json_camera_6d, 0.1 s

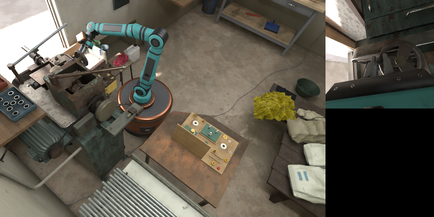R -659 -439 1553, -53 84 13, 80 54 -25, 19. Base. Camera 2077, 13 -56 -82
{"arm": {"position": [-0.659, -0.439, 1.553], "rotation": [0.281, 0.029, 0.959, 0.801, 0.544, -0.252], "gripper": 0.019}, "base": [0.000, 0.000, 0.000]}

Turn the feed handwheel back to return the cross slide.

{"arm": {"position": [-0.639, -0.395, 1.584], "rotation": [0.284, 0.024, 0.958, 0.800, 0.545, -0.251], "gripper": 0.016}, "base": [0.000, 0.000, 0.000]}
